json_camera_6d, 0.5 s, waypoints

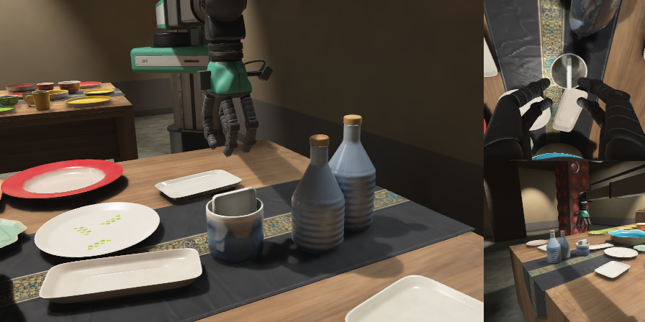R -23 -32 782, 3 95 30, 49 25 -83, 42, tips 18 -29 147, 18 29 146, -18 29 146, -18 -29 146. Camera 1173, -3 -95 -30
{"arm": {"position": [-0.023, -0.032, 0.782], "rotation": [0.870, -0.173, 0.461, 0.492, 0.252, -0.834], "gripper": 0.042, "thumb": [0.018, -0.029, 0.147], "index": [0.018, 0.029, 0.146], "middle": [-0.018, 0.029, 0.146], "ring": [-0.018, -0.029, 0.146]}}

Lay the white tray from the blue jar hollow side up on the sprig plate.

{"arm": {"position": [-0.027, -0.030, 0.775], "rotation": [0.872, -0.171, 0.459, 0.489, 0.251, -0.835], "gripper": 0.042, "thumb": [0.018, -0.029, 0.146], "index": [0.018, 0.029, 0.146], "middle": [-0.018, 0.029, 0.146], "ring": [-0.018, -0.029, 0.146]}}
